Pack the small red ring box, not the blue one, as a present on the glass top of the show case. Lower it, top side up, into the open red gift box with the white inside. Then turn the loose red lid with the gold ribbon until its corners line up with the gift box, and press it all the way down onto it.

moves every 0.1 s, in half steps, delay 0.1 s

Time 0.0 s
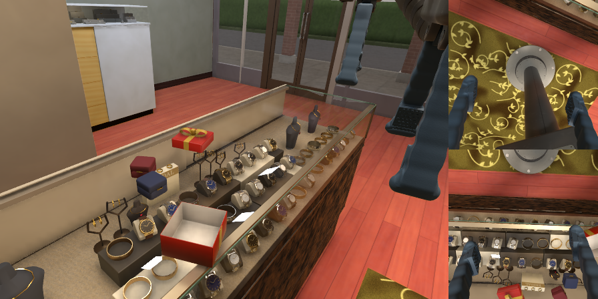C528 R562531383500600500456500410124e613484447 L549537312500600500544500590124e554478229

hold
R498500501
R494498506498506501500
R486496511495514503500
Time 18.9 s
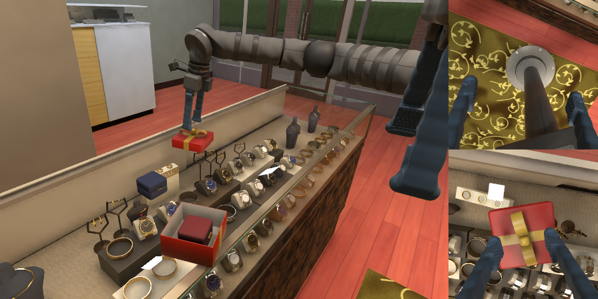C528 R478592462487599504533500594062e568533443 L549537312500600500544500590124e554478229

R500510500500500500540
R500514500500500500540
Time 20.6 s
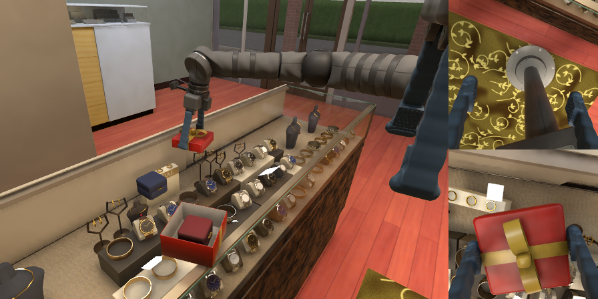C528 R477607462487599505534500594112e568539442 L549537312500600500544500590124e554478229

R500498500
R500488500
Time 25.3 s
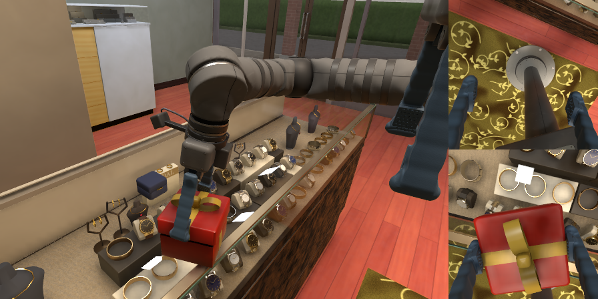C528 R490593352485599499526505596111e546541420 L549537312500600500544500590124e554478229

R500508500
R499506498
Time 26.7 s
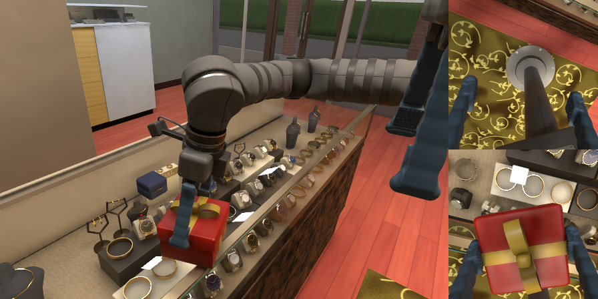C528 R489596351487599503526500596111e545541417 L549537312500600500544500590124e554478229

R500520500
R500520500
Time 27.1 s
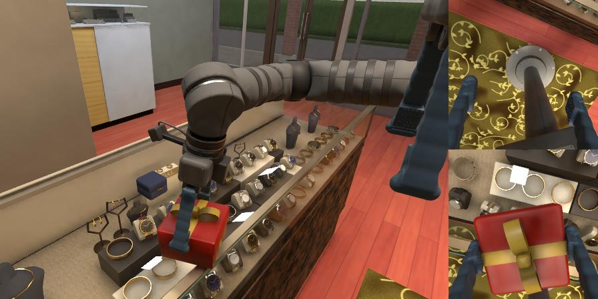C528 R489598351487599503526501597111e545542417 L549537312500600500544500590124e554478229

R501522502
R500522500
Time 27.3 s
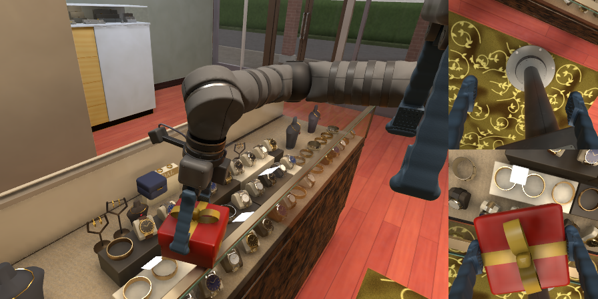C528 R489599351487599503526501597111e545543417 L549537312500600500544500590124e554478229

R500522500
R500520500
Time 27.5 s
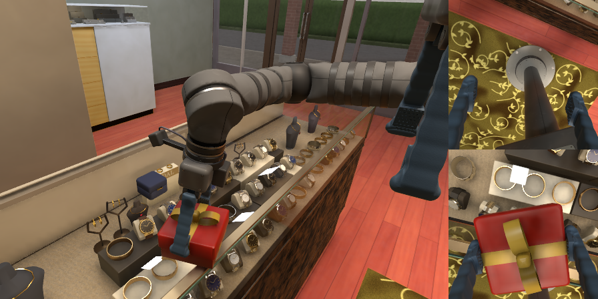C528 R489600351487599503526500597111e545544417 L549537312500600500544500590124e554478229

hold
R500500500
hold
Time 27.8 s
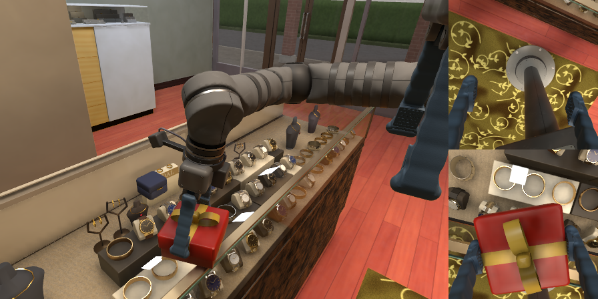C528 R489600351487599503526500597111e545544417 L549537312500600500544500590124e554478229

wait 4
R500500500500500500513
hold
hold
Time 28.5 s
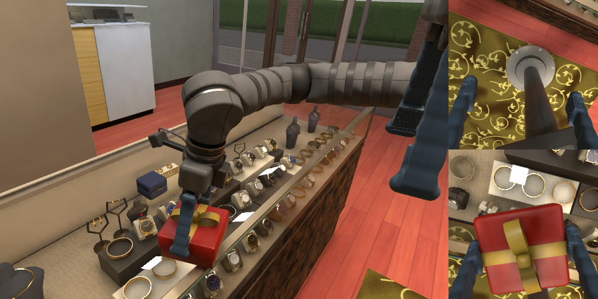C528 R489600351487599503526500597113e545543417 L549537312500600500544500590124e554478229

hold
hold
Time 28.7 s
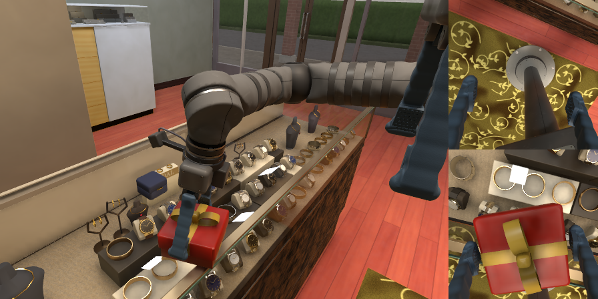C528 R489600351487599503526500597124e545543417 L549537312500600500544500590124e554478229

R500492500
R500480500
R500456500
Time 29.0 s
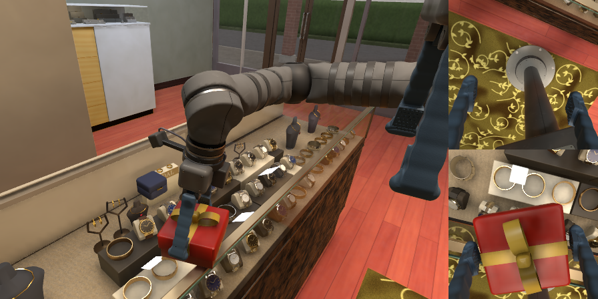C528 R489599351487599503526500597124e545543417 L549537312500600500544500590124e554478229

R501434502
R508410502
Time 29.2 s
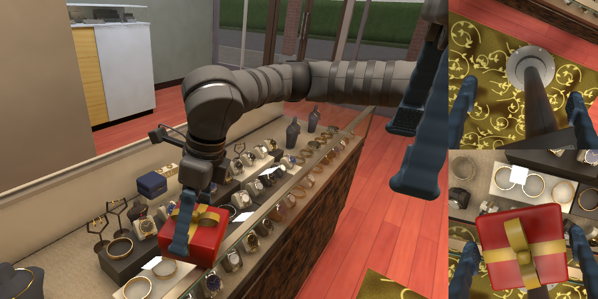C528 R489595351487599503526500597124e544540417 L549537312500600500544500590124e554478229

R520398502
R535402504
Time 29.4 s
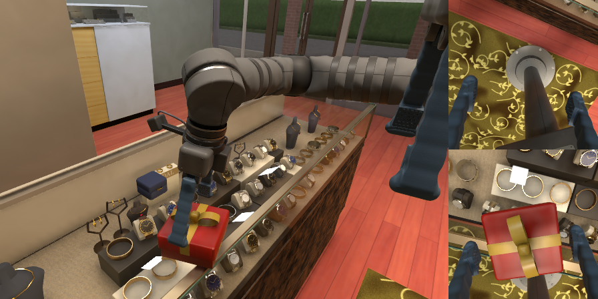C528 R490589351487599503526500597124e544535418 L549537312500600500544500590124e554478229

R549420507
R549444507
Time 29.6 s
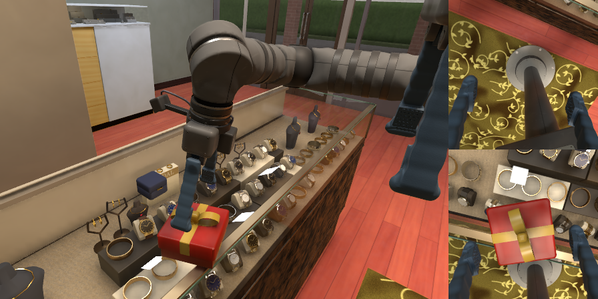C528 R493580351486599503526501597124e545531420 L549537312500600500544500590124e554478229

R539464506
R524480504
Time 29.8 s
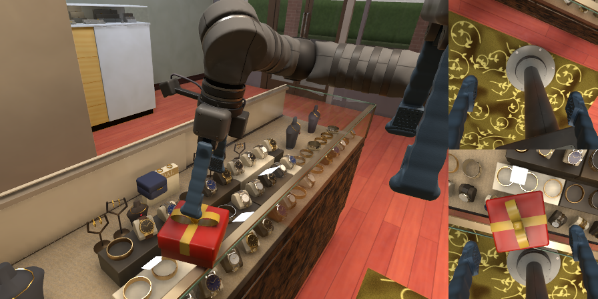C528 R497576352486599503526500597124e546529421 L549537312500600500544500590124e554478229

hold
hold
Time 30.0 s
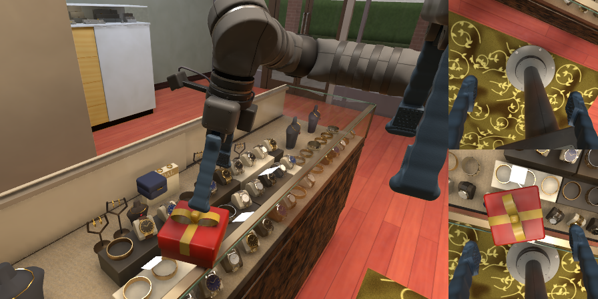C528 R499574352486599503526500597124e547528422 L549537312500600500544500590124e554478229

hold
hold
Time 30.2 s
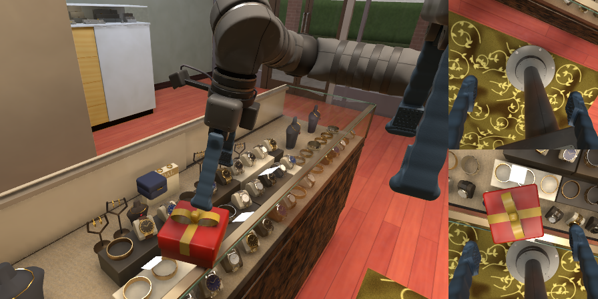C528 R499574352487599503526500597124e547528422 L549537312500600500544500590124e554478229

hold
hold
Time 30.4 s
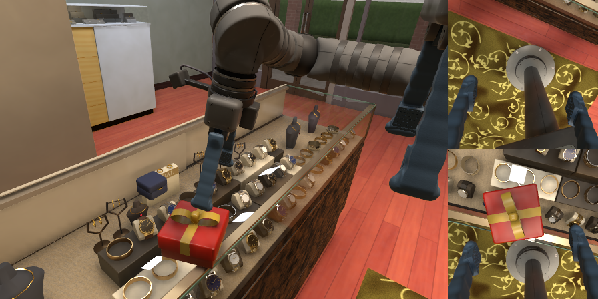C528 R499574352487599503526500597124e547528422 L549537312500600500544500590124e554478229

hold
hold
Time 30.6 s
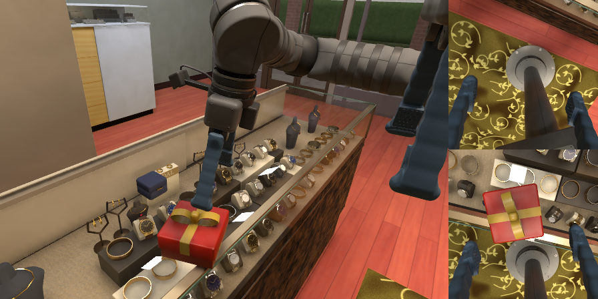C528 R499574352487599503526500597124e547528422 L549537312500600500544500590124e554478229

hold
hold
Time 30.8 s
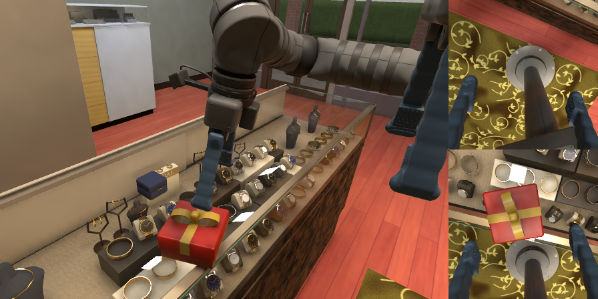C528 R499574352487599503526500597124e547528422 L549537312500600500544500590124e554478229

done
